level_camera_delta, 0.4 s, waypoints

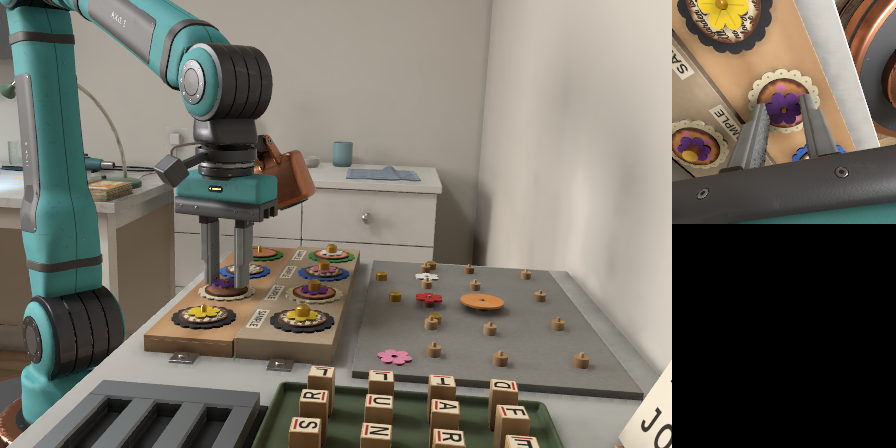R -123 223 749, 0 100 0, -94 0 35, 29. Camera 264, 1 21 98, 100 -3 0

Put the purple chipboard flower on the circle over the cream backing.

R500505500500500500515
